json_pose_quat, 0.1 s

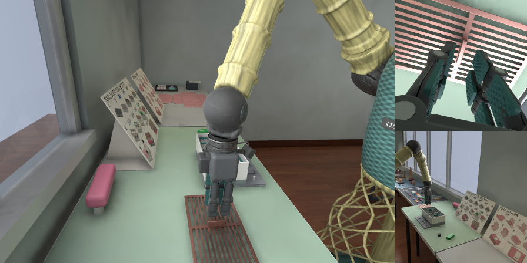R 691 89 78, 0 0 -100, -2 100 0, 26. Base. Camera 797 507 426, -12 -92 -36, -99 11 4
{"arm": {"position": [0.691, 0.089, 0.078], "rotation": [0.001, 0.012, -1.000, 0.002], "gripper": 0.026}, "base": [0.000, 0.000, 0.000]}

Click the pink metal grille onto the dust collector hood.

{"arm": {"position": [0.691, 0.091, 0.062], "rotation": [-0.002, 0.012, -1.000, 0.000]}}
